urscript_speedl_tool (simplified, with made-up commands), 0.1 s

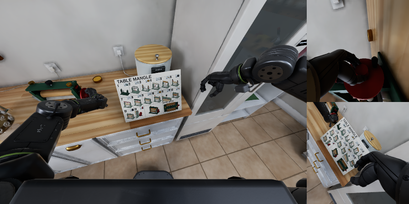R 232 320 302, -1 100 0, -58 -1 82, 26, tips 13 20 104, 20 59 105, 5 59 106, -8 34 55, -18 33 50. L -497 572 515, -90 43 10, 5 34 -94, 27, tips 14 -17 105, 20 -58 105, 5 -55 105, -9 -36 47, -18 -35 43. Base. Head 0 52. Camera 658, 0 79 61, 100 0 0

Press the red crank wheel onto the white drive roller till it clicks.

right: speedl(in_tool([-0.003, -0.002, 0.000, 0.00, 0.00, 0.00]), a=5)
right: rq_move(170)
right: set_thumb([0.000, 0.000, 0.000])
right: set_index([0.000, 0.000, 0.000])
right: set_middle([0.000, 0.000, 0.000])
right: set_ring([0.000, 0.000, 0.000])
right: set_little([0.000, 0.000, 0.000])
left: speedl(in_tool([-0.006, 0.001, 0.018, 0.00, 0.00, 0.00]), a=5)
left: rq_move(216)
left: set_thumb([0.000, 0.000, 0.000])
left: set_index([0.000, 0.000, 0.000])
left: set_middle([0.000, 0.000, 0.000])
left: set_ring([0.000, 0.000, 0.000])
left: set_little([0.000, 0.000, 0.000])
set_base([0.000, 0.000, 0.00])
set_head([0.00, 0.00])
